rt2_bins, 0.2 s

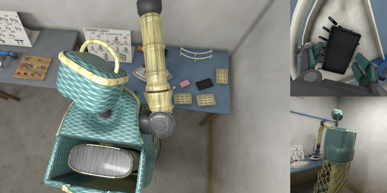R 607 -117 74, 5 -1 -100, 100 -1 5, 92. Base. Camera -80 -213 1297, 34 10 -94, 13 -99 -6

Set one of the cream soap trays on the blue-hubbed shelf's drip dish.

0 127 128 148 128 128 128 47 128 128 128
